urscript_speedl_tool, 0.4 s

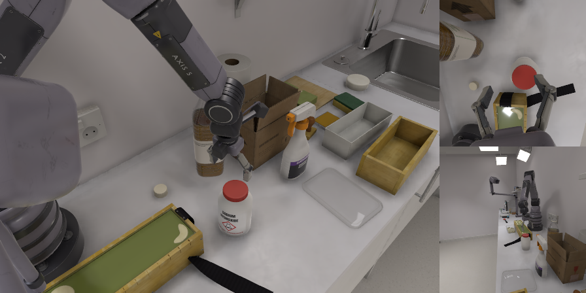R 15 499 507, 5 98 21, 82 8 -57, 72. Camera 678, -1 66 76, 100 1 0

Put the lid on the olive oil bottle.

speedl(in_tool([0.021, -0.144, 0.035, 0.31, 0.47, -0.62]), a=5)
rq_move(55)
